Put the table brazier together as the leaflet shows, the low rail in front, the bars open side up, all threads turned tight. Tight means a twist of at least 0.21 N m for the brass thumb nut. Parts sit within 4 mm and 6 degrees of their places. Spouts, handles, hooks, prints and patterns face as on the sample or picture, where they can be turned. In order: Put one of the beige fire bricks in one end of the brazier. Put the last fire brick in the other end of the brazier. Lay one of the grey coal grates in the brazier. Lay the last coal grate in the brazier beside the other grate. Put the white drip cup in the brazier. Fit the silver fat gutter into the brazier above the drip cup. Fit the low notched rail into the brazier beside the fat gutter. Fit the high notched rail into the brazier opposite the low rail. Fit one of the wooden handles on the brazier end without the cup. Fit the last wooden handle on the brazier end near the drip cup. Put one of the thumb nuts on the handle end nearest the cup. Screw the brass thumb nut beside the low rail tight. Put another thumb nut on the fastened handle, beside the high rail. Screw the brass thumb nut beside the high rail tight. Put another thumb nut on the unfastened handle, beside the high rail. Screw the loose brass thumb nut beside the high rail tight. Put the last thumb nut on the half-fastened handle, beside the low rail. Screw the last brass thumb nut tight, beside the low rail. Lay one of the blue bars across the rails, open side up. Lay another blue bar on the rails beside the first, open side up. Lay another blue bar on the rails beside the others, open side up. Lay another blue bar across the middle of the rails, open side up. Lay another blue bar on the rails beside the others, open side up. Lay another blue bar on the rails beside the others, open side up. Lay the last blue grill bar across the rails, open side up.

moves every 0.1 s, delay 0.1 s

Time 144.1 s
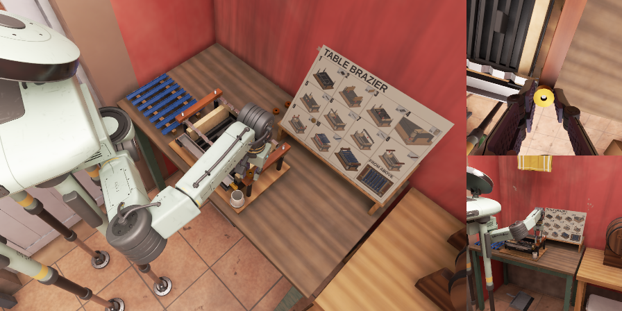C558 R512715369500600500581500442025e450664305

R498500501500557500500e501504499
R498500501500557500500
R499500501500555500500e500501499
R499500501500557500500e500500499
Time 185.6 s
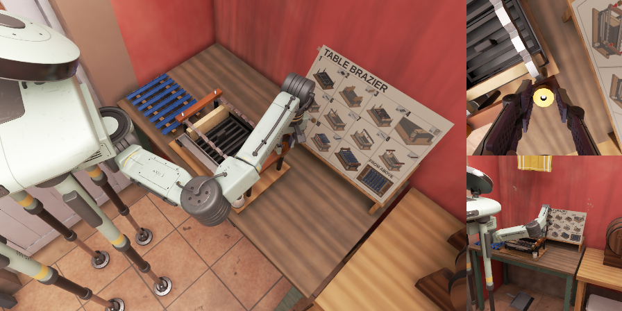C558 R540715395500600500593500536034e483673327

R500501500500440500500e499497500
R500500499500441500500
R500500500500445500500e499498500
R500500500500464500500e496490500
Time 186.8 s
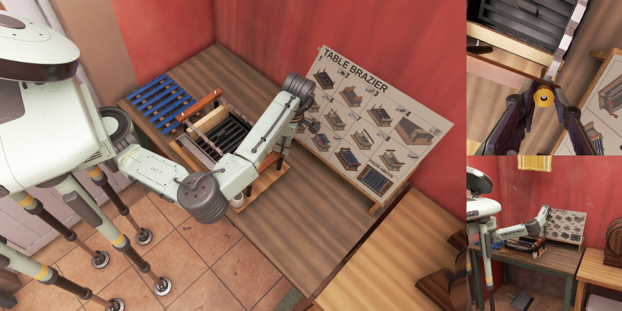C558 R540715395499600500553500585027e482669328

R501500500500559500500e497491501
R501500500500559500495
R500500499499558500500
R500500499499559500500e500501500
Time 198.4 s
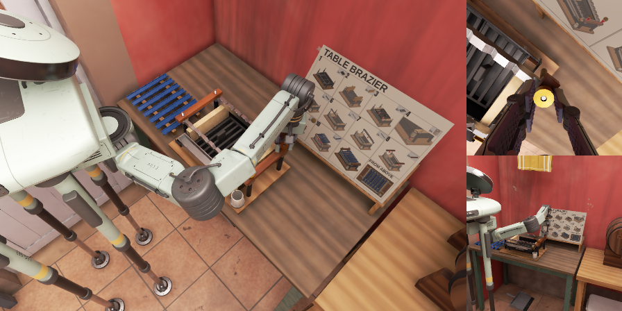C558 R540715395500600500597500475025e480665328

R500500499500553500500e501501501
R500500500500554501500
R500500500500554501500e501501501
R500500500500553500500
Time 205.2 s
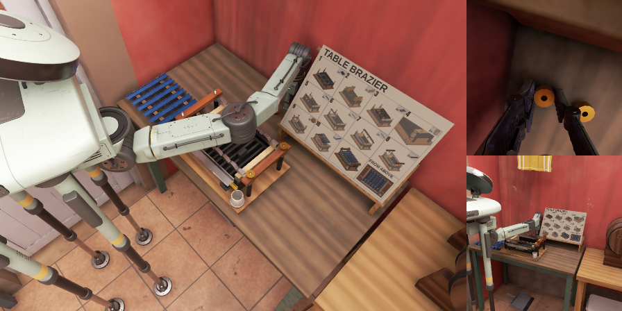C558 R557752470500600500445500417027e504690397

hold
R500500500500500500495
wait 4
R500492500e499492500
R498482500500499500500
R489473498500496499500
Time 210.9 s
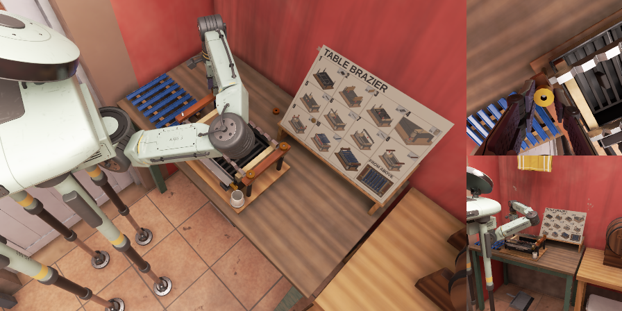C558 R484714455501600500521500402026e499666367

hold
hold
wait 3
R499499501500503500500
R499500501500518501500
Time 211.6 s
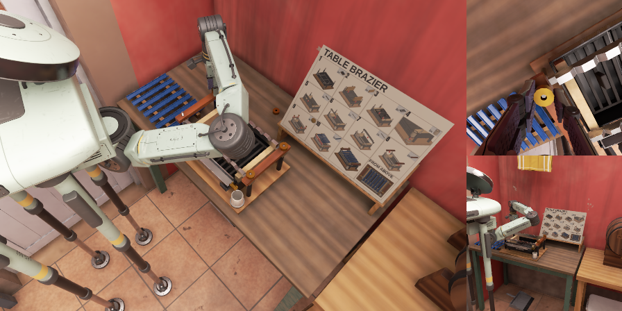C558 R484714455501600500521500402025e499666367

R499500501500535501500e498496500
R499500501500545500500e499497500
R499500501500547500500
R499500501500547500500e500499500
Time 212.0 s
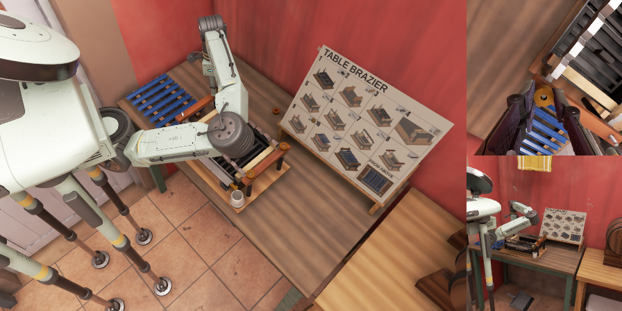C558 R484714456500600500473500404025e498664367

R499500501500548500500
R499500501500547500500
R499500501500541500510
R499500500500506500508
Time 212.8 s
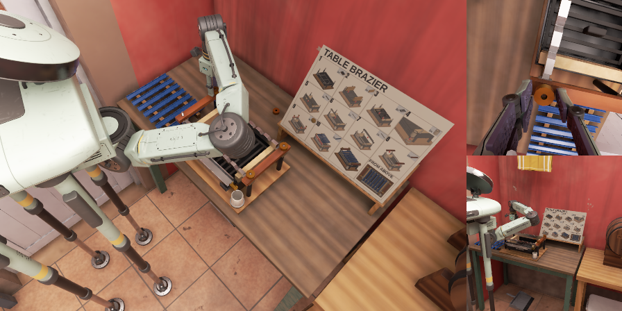C558 R484714456500600500452500412034e499666368

R500500499500440500500e506517504
R500500500500441500500e502505501
R500500500500441500500e500500501
R500500500500441500500e499498500
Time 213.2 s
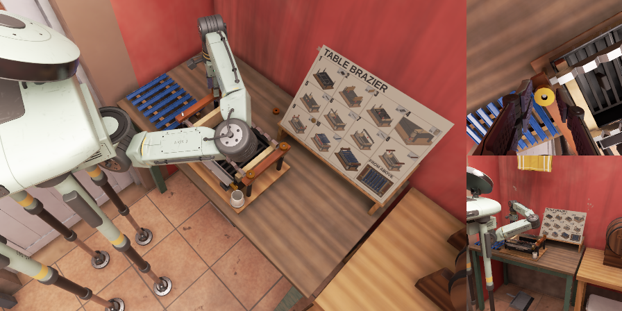C558 R484714456500600500533500406034e501673369

R501501500500441500500e500501501
R501500500500441500500e499497500
R500500500500442500500e501502501
R500500500500442500500e500499500
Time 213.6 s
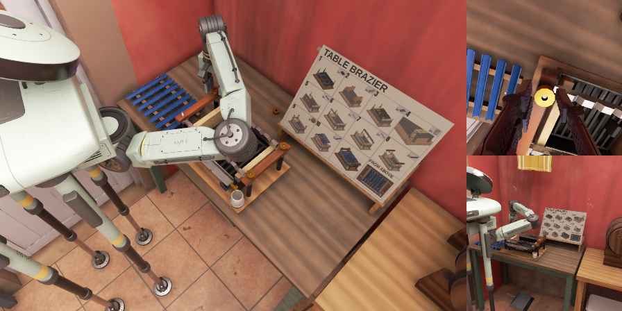C558 R484714456500600500588500453034e501672369

R501500500500441500500e500501501
R501500500500442500500e499498500
R500500500500442500500e500501501
R500500501500441499500e500498500
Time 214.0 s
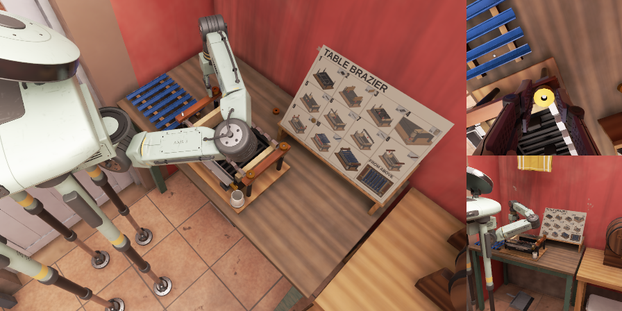C558 R485714456499600500591501541034e501673369

R500500501500440500500e501501501
R500500500500442500500e499497500
R500500500500441500500e501504501
R500500500500441500500e500501500
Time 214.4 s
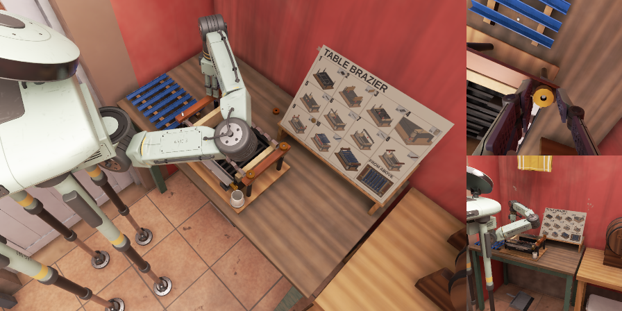C558 R485714456500600500540500592034e501672369

R499500501500440500500e502505501
R499500500500441500500e499497500
R499500500500442500500e500500501
R500500500500440500500e499497499
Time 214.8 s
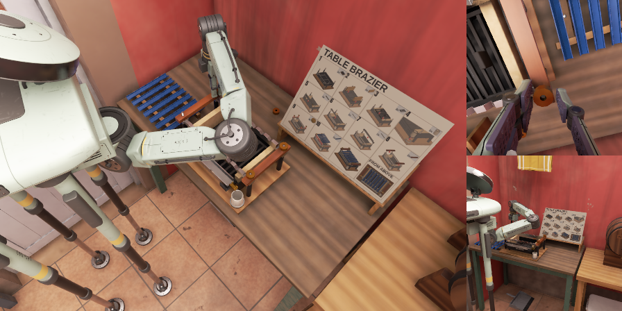C558 R484714456500600500460500591034e502673370

R500500500500444500500e501503501
R500500500500463500500
hold
hold
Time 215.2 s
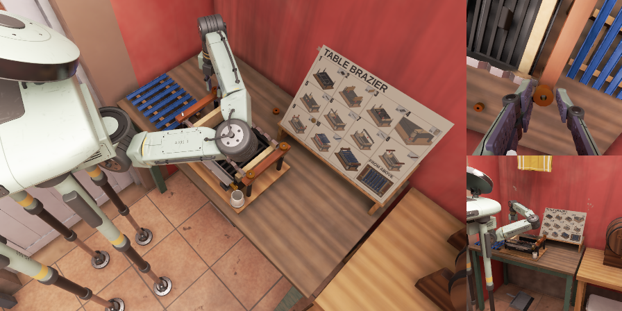C558 R484714456500600500409500542034e502674370

R500500500500500500500
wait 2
R500500500500523500488e496488497
R500500500500546500500
R500500500500560500500e490474493
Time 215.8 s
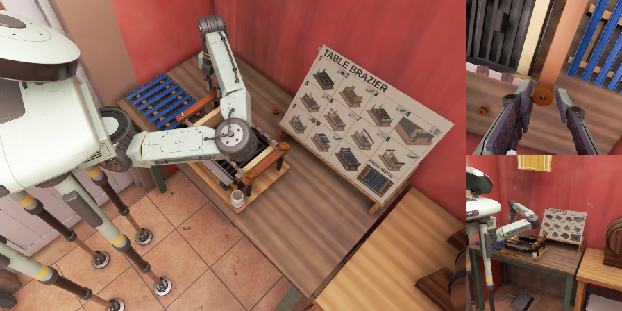C558 R484714456500600500418500557032e502673370

R501500500500559500500
R501500500500560500500e495488496
R501500500500560500500
R500500500500560500495e500499499
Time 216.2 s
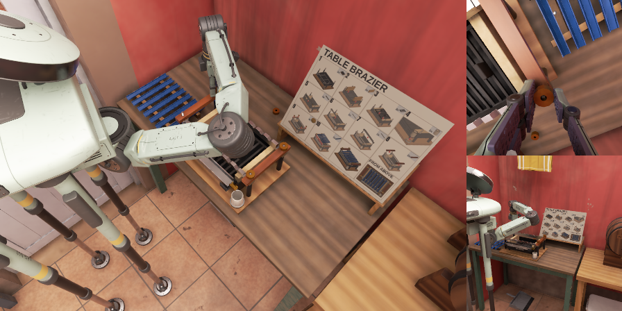C558 R485714456500600500477500597026e498665367

R500500500500560500500e500500499
R500500499500560500500e501503500
R500500499500559500500e499498499
R500500499500560500500e500500499
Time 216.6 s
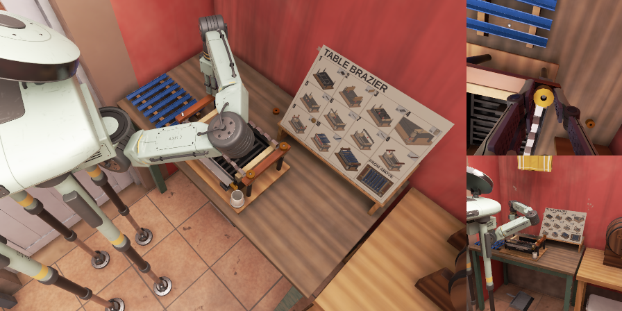C558 R485715456500600500565500576026e498664367

R500500499500560500500e501502500
R500500499500561500500e500501500
R499500499500560500500e499499500
R499500500500560500500e498496500
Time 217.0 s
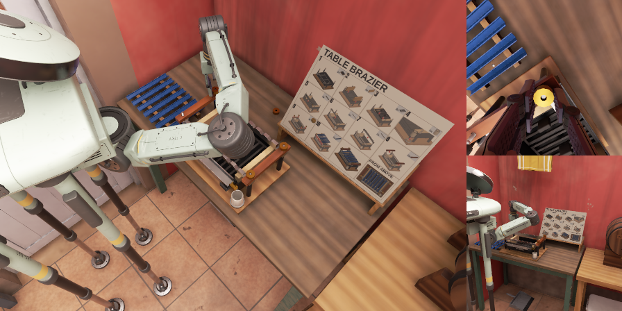C558 R485715456500600500600500503026e498665367

R499500500500560500500e501502501
R499500500500560500500
R499500500500559500500e500500501
R499500500500560500500e500500501
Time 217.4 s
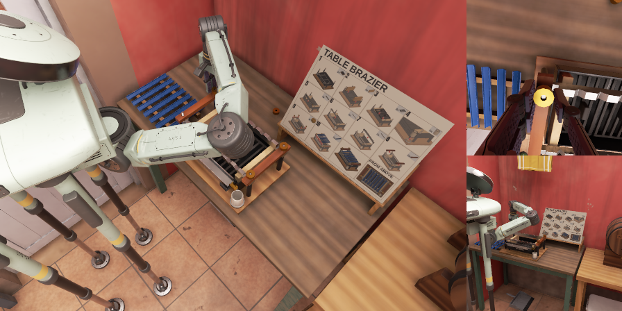C558 R485715455500600500569500427026e498664367

R499500500500559500500e502504502
R499500500500561500500e499498501
R499500501500560500500e500500501
R499500501500560500500e501502501
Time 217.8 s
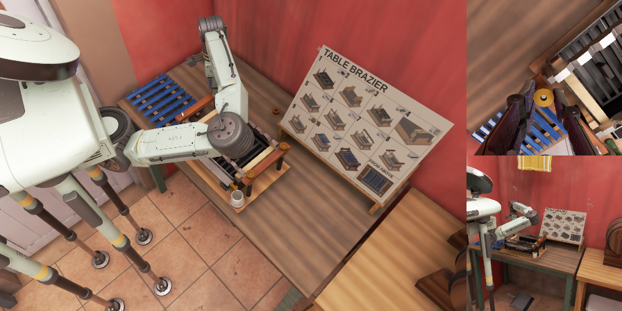C558 R485715455500600500493500400026e498664367

R499500501500552500510e502504501
R500500500500513500508
R500500500500470500500
R500500500500446501500
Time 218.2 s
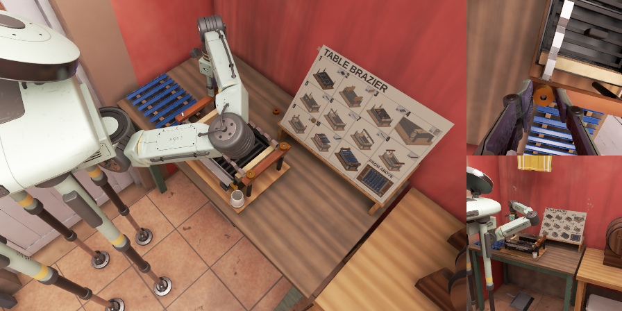C558 R484715456500600500452500413034e499666367

R500500500500440500500e507519505
R501500500500440500500e502505501
R501500499500440500500e500500500
R501500499500442500500e499498500
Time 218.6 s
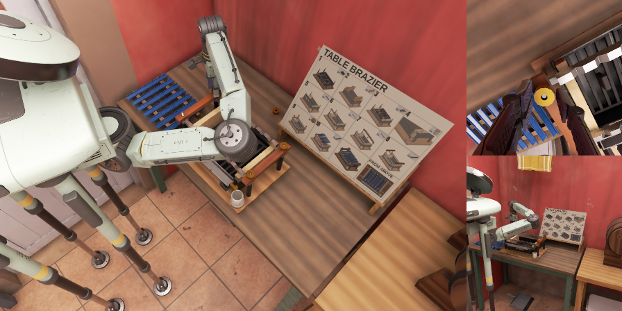C558 R484715456500600500532500405034e501673369

R500501500500440500500e500501501
R500500500500441500500e499497500
R500500500500440500500e502505502
R501500500500440500500e500500501
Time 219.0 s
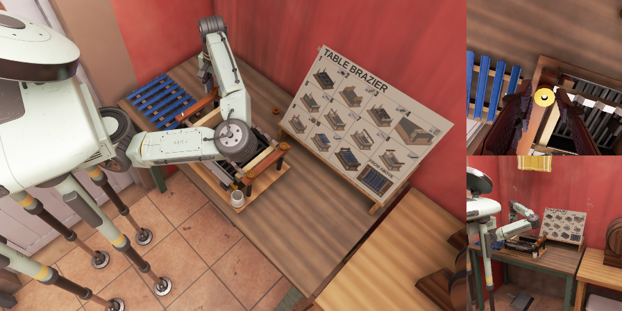C558 R485715455500600500592500460034e501673369

R500500501500441500500e501503502
R500500501500440500500e499497500
R500500501500441500500e501502501
R501500500500441500500e499497499
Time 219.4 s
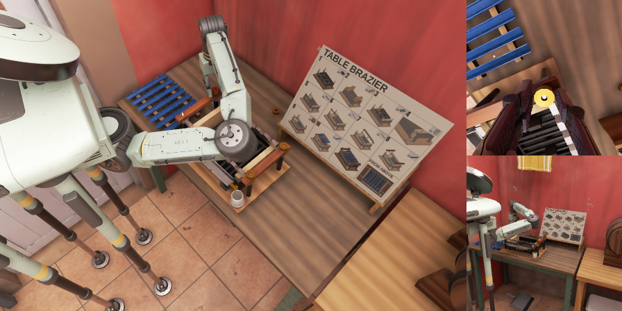C558 R485715456500600500591500541034e502673369

R500500500500440500500e501502500
R500500500500441500500e499497499
R499500501500441500500e501502501
R500500501500441500500e499497499
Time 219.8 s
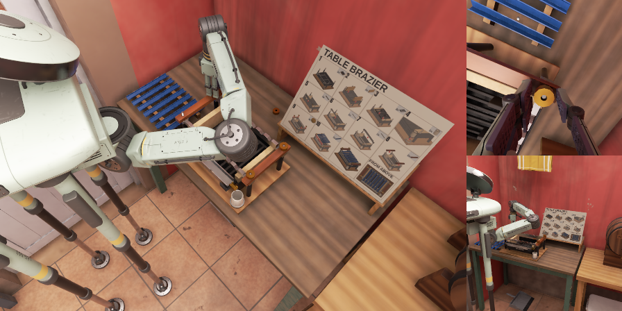C558 R485715456500600500531500595034e501673369

R500500500500441500500e501502500
R500500500500441500500e499497498
R499500500500440500500e501502500
R499500500500440500500e499497499
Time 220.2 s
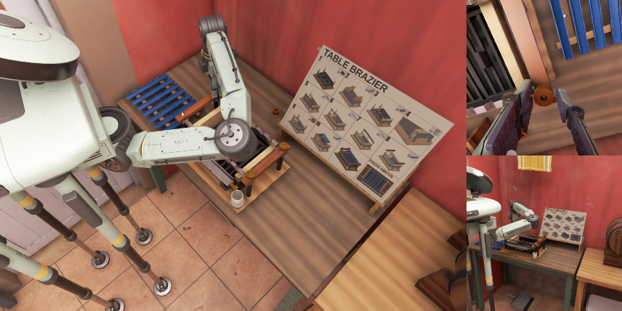C558 R485715456500600500450500587034e501673369

R499500500500444500500e501503500
R500500500500464500500
R500500500500485500500
hold
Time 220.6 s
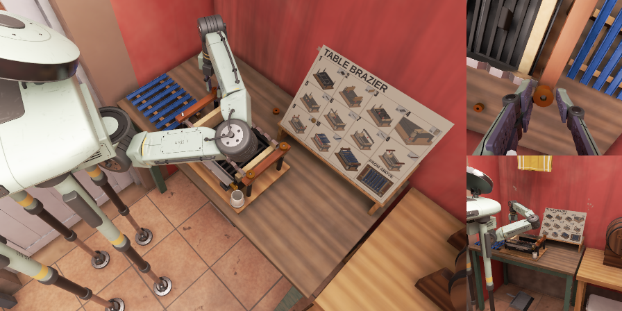C558 R484715456500600500408500540034e502674370

hold
R500500500500524500488e496489497
R501500500500547500500e493480494
R501499500500559500500e491475493
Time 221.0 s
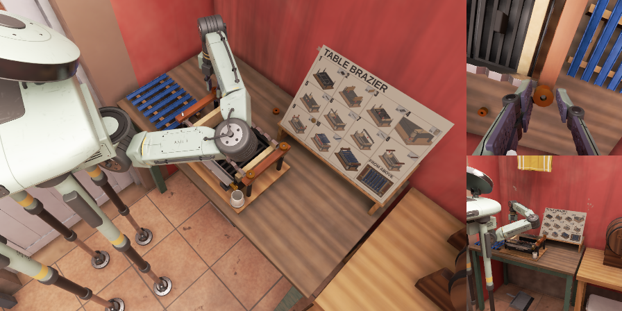C558 R484715456500600500413500549034e501673369

R501499500501558500500e490476494
R499500500500558500500e495489497
R499500500500559500500e499497499
R500500500500560500495e502504500
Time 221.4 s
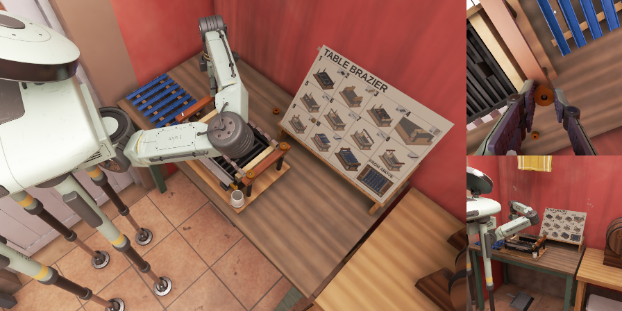C558 R485715456500600500487500599026e498664367

R500500500500560500500
R500500500500559500500e500500499
R500500500501558500500
R500500500500544500500e500500499
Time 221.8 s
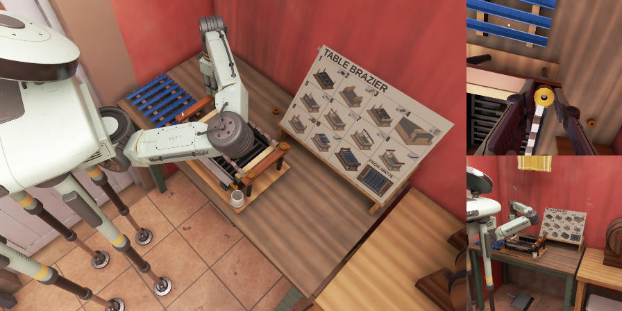C558 R485715455500600500557500582025e498664367

R500500501500530500500e502505501
R500500501500522500500
R500500501500520500500
R500500501500520500500
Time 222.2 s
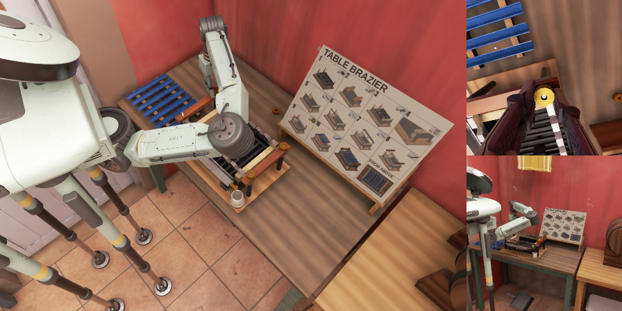C558 R485715455500600500591500542025e498665367

R500500501501521500500e501502500
R500500500501534500500e501503500
R500500500500549500500e503507501
R500500500500558500500
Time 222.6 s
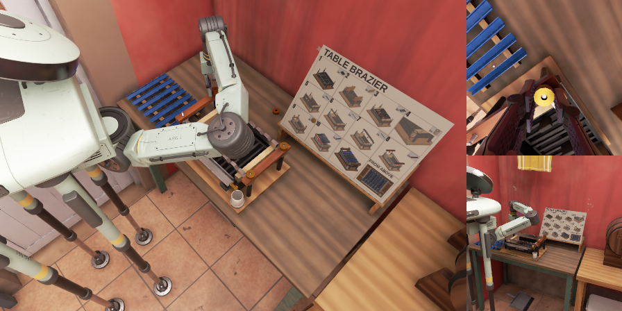C558 R485715455500600500600500502025e498664367

R500500501500559500500e500500500
R500500500500559499500e500499500
R500500500500559499500e501503501
R500500500500560500500e499498500
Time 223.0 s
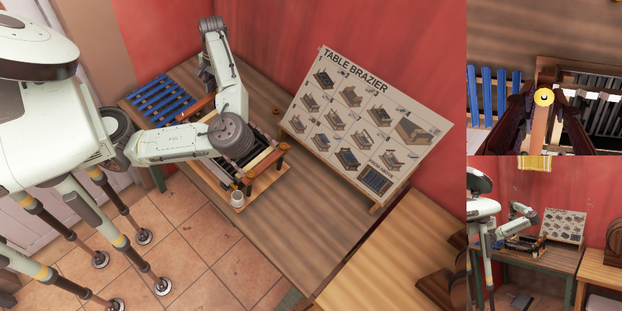C558 R484715455500600500569500427025e498665367

R500500500500559500500e499498500
R500500500500560500500e501501501
R500500500500559500500e500501500
R500500500500560500500e500500500
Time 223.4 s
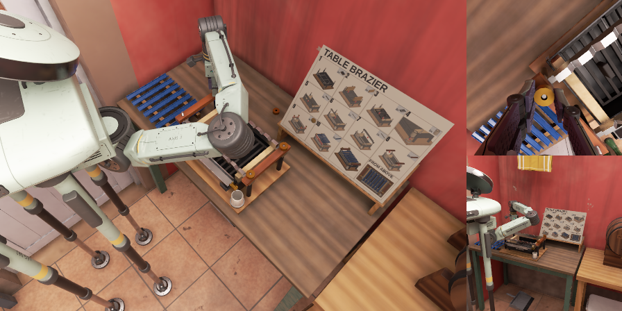C558 R484715456500600500492500400025e498665367

R500500500500551500510e500500500
R500500499500513500508
R500500499500471500500
R500500500500446500500
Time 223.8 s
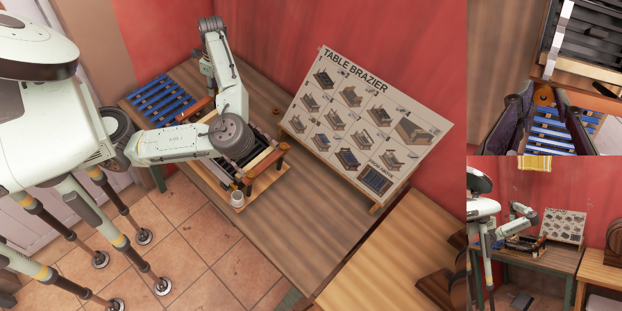C558 R484715455500600500451500413033e499666367

R500500500500440500500e508523507
R500500500500441500500e502506503
R501500500500441500500e501503501
R501500500500440500500e499497500
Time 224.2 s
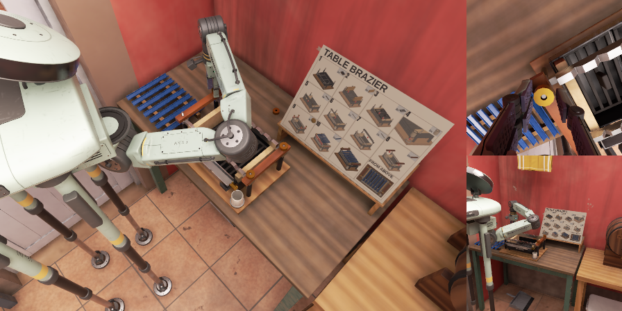C558 R484715455500600500532500405033e501673369

R500501500500441500500e501503501
R500500500500441499500e499496499
R500500500500440500500e501502501
R501500500500441500500e499497499
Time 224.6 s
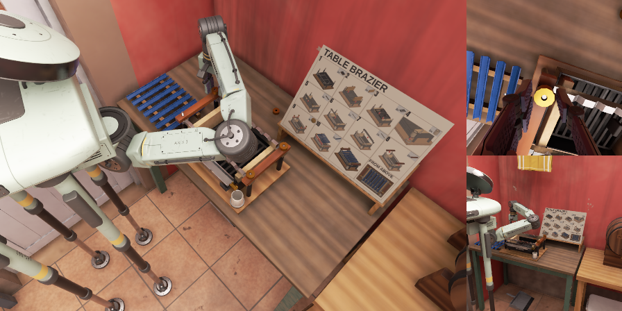C558 R485715456500600500591500459033e502673369

R501500500500440500500e500501501
R500500500500441500500e499497500
R500500501500439500500e501502502
R500500501500441500500e499497500
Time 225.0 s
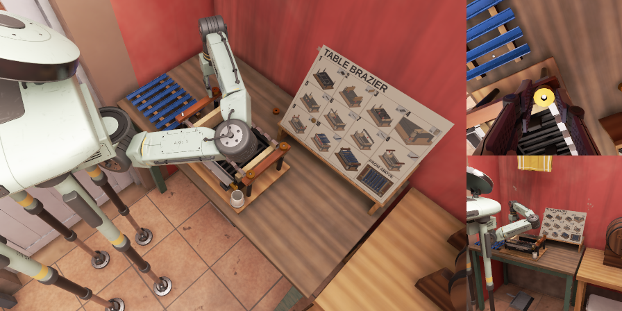C558 R485715456500600500591500541033e501673369

R500500500500441500500e501503500
R500500500500440500500e499497499
R500500501500441500500e501502501
R500500500500441500500e499497499
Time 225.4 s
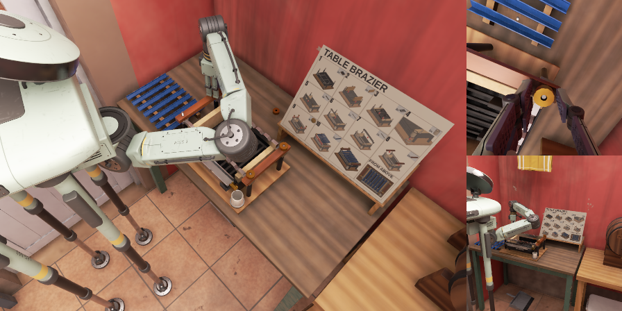C558 R485715456500600500531500595033e501673369

R499500500500440500500e501503501
R499500500500441500500e500500500
R499500501500440500500e501502501
R500500500500441500500e499497499
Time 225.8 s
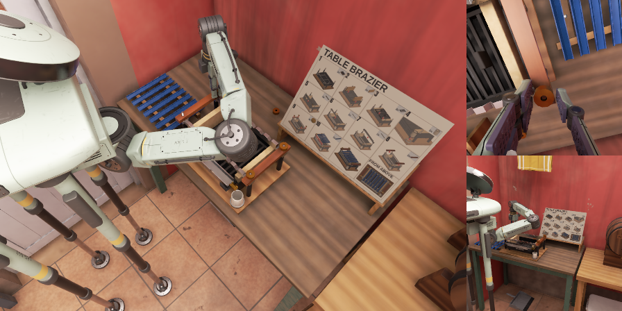C558 R485715456500600500450500587033e502673369

R500500500500444500500e500499499
R500500500500463500500
hold
R500500500500497500500
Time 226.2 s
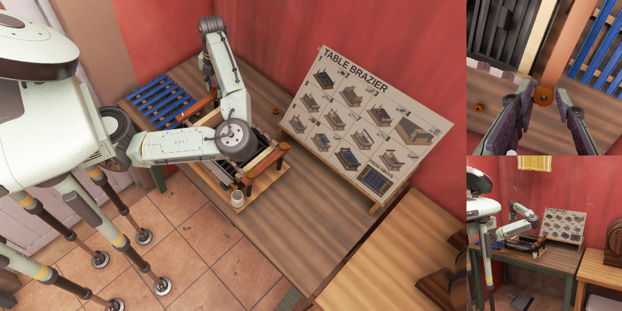C558 R485715456500600500408500540033e502673369

hold
hold
R500500500500524500488e496489496
R500500500500547500500
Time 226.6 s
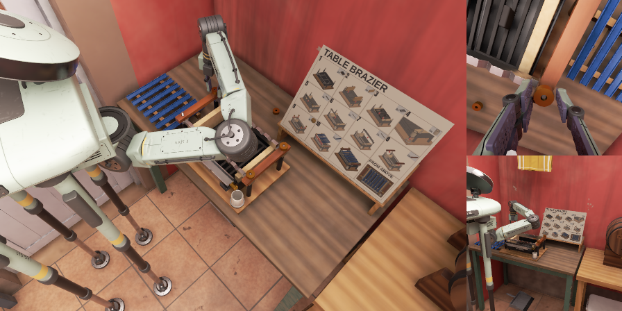C558 R485715456500600500408500540033e502674370

R500500500500559500500e490475493
R501500500500560500500
R500500500500558500500e496490497
R500500500500559500500e499497498
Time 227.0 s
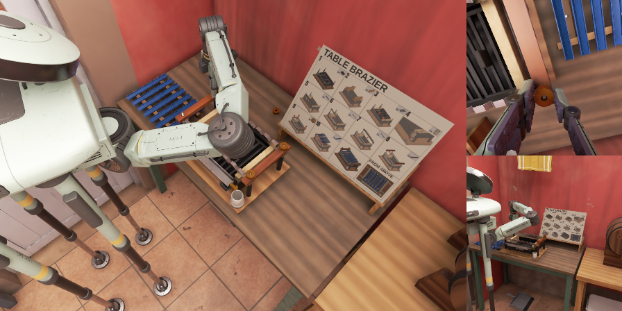C558 R485715456500600500468500595026e498665367

R500500500500559500494e501501500
R500500500500559500500
R500500500500560500500e500500499
R500500500500560500500e501504500
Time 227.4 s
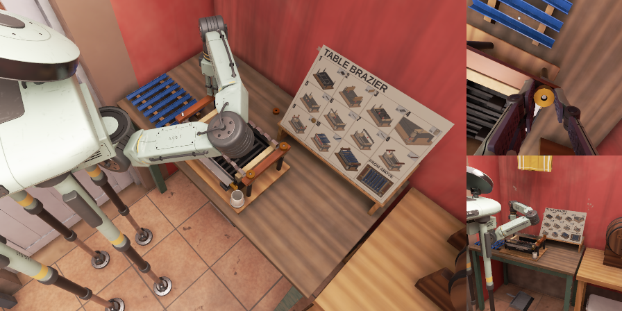C558 R485715456500600500548500588026e498664367

R500500500500560500500e501503500
R500500500500559500500e500500499
R500500500500559500500e499497499
R500500500500560500500e501503500
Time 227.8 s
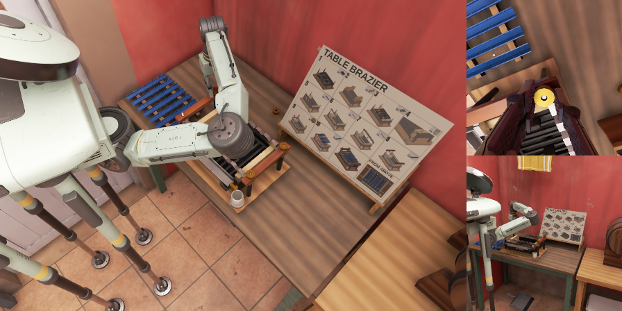C558 R485715456500600500597500523026e498664367

R500500500500560499500
R500500500500561500500e500501500
R500500500500559500500e501502500
R500500500500559500500e502504501
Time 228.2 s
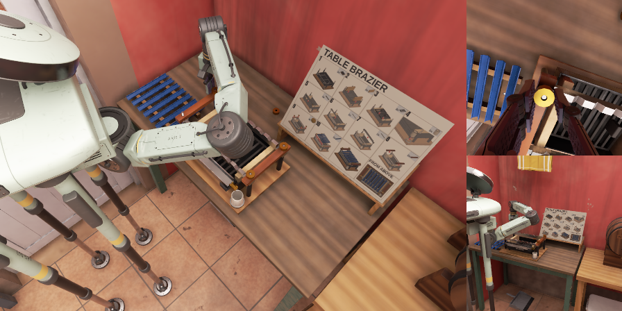C558 R485715456500600500582500443026e498664367

R500500500500559500500e499497499
R500500500500560500500e500499500
R500500500500559500500e501502500
R499500500500560500500e500501500
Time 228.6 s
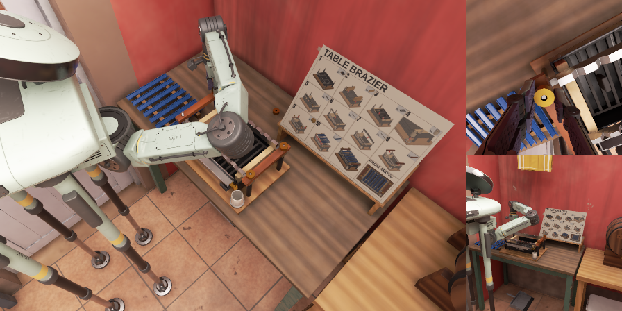C558 R485715456500600500524500403026e498664367

R499500500500560500500e500500500
R499500500500552500510e500500500
R500500500500514500507
R500500499500471500500
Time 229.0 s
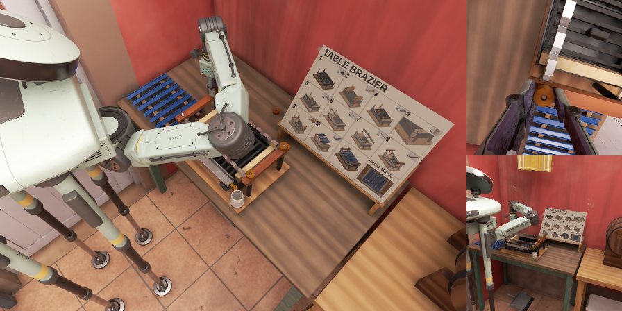C558 R484715456500600500443500418030e498664367

R500500500500446500500
R500500500500441500500e508522506
R500500500500440500500e503508503
R501500500500440500500e501503501
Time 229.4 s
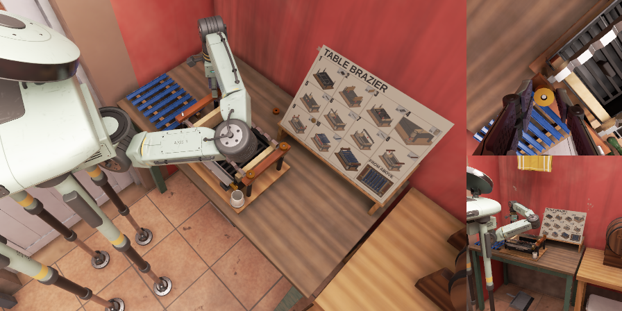C558 R484715456500600500501500400033e501673369

R501500499500440500500e499497499
R501500500500441500500e500501501
R500500500500441499500e499497500
R500500500500441500500e501503501
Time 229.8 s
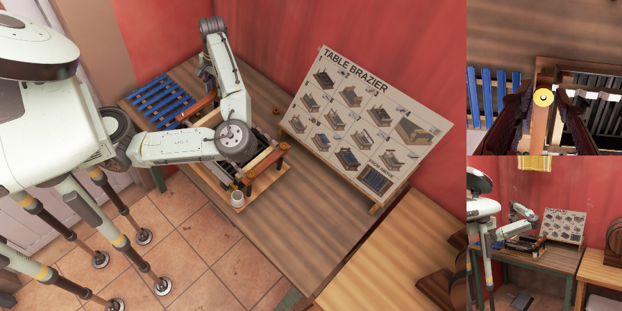C558 R485715455500600500575500434033e501673369

R500500500500440500500e499496499
R500500500500440500500e501503501
R500500500500440500500e500500501
R500500501500441500500e501503502
